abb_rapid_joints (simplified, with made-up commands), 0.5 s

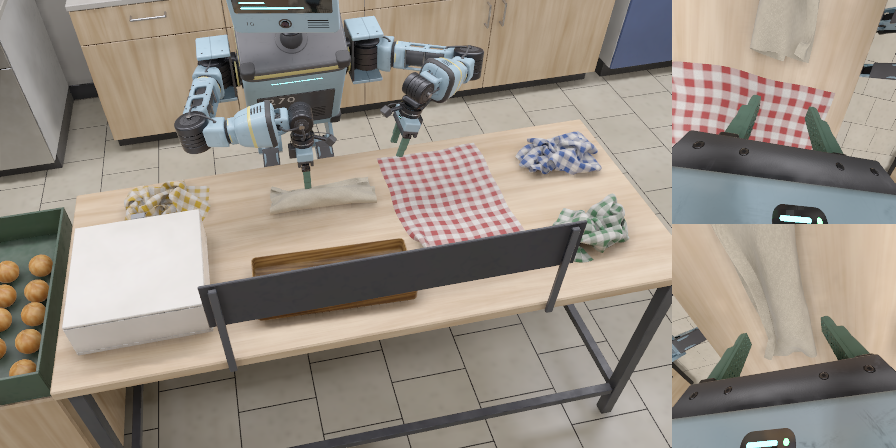R joints 121 18 -83 103 93 -96 -1, 450 -24 117, 0 1 -100, 100 -6 0, 93. L joints 120 67 -76 120 106 -90 -35, 428 268 153, 0 -26 -97, -100 0 0, 60. Torso joints 365. Base. Camera 1912 -170 1386, -69 11 -71, 19 98 -3
T_ROB_R: MoveAbsJ [121.4,18.1,-83.2,103.3,93.1,-96.2,-0.8], v10, fine, tool0;
T_ROB_R: g_MoveTo 92.9;
T_ROB_L: MoveAbsJ [120.2,66.9,-75.7,120.2,106.3,-90.2,-35.1], v10, fine, tool0;
T_ROB_L: g_MoveTo 60.2;
Set_torso [365.5];
Set_base [0.0,0.0,0.0];

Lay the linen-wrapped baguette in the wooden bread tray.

T_ROB_R: MoveAbsJ [117.5,13.1,-87.4,98.0,88.2,-91.9,-2.8], v150, fine, tool0;
T_ROB_R: g_MoveTo 85.9;
T_ROB_L: MoveAbsJ [120.0,66.9,-75.8,120.3,106.1,-90.1,-35.1], v10, fine, tool0;
Set_torso [367.0];
Set_base [0.1,0.0,0.0];
